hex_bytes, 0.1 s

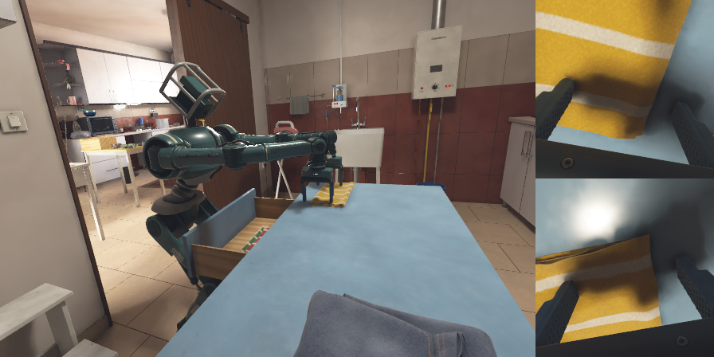R 169 355 985, 0 100 0, -92 0 39, 95. L 259 353 1182, 1 100 0, -92 1 40, 94. Base. Camera 1172, -2 25 97, 100 8 0

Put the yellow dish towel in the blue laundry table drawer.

80080080080080080023880080080980080080024C800800800
